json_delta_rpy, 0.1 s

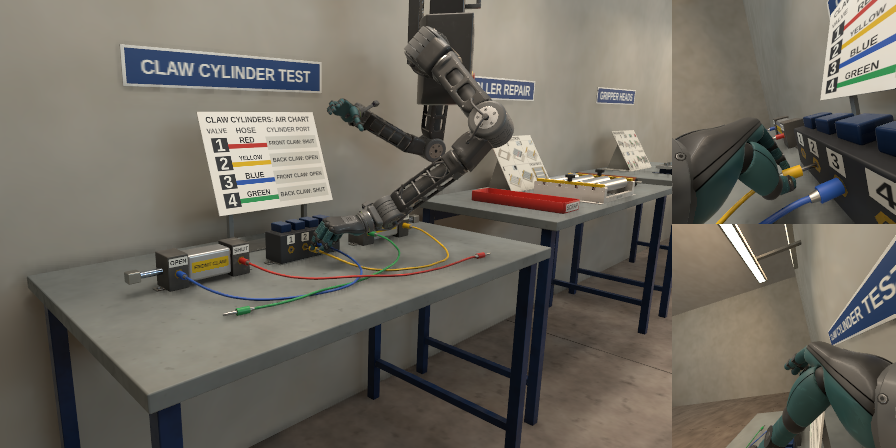R 300 118 395, -34 85 -41, 60 53 60, 96, tips 15 -12 123, 21 106 124, 4 106 125, -13 107 122. L 292 511 47, 62 8 -78, -51 -71 -48, 4, tips 16 -33 124, 16 -58 126, 7 -45 63, -10 -43 55. Base. Camera -112 1824 413, 25 -94 -21, -97 -26 1

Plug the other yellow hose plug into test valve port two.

{"left": {"grip": 0.00}}
